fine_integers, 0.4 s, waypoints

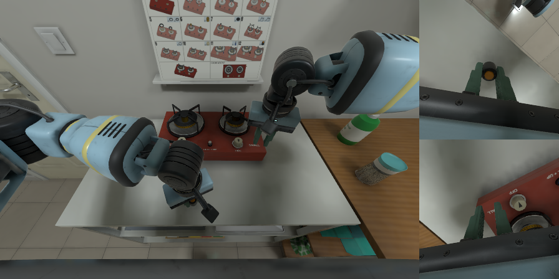R 495 -156 150, 1 0 -100, 26 97 1, 19. L 355 50 42, 0 0 -100, -43 90 0, 23. Base. Head 0 50. Camera 220 0 482, 64 0 -76, 0 -100 0
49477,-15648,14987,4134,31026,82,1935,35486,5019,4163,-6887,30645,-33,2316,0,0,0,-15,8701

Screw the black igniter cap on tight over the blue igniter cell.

46635,-24747,17041,4279,31082,-72,1935,42491,3052,8170,-10946,29408,-46,27,-19,-20,2,-15,8676
